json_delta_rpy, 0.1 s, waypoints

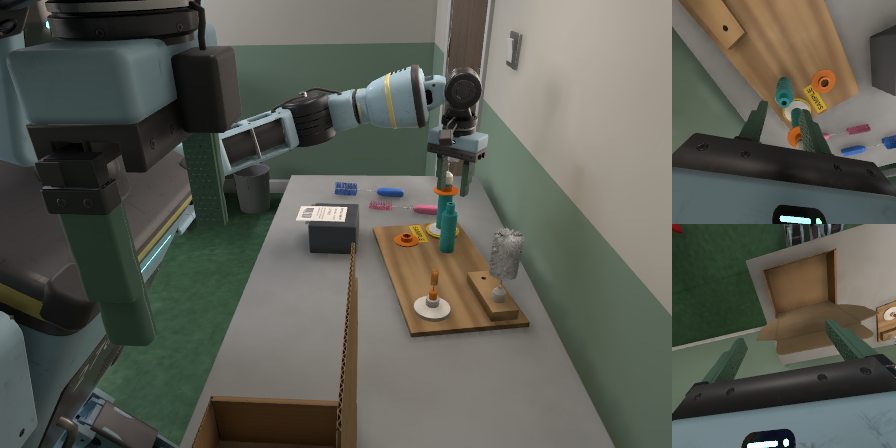R 353 -249 433, 0 0 -100, 0 100 0, 110. L 629 468 169, 0 0 -100, -79 61 0, 45. Base. Camera 470 -476 576, -9 88 -47, 100 9 -2

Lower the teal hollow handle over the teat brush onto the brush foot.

{"right": {"position": {"x": -0.8, "y": -0.2, "z": -0.3}, "rotation": {"roll": -0.1, "pitch": 0.1, "yaw": 0.0}}, "left": {"position": {"x": 0.0, "y": -0.2, "z": -41.3}, "rotation": {"roll": 0.0, "pitch": 0.0, "yaw": -0.1}}, "base": {"forward": -0.1, "left": 0.4, "turn_left": 0.0}}
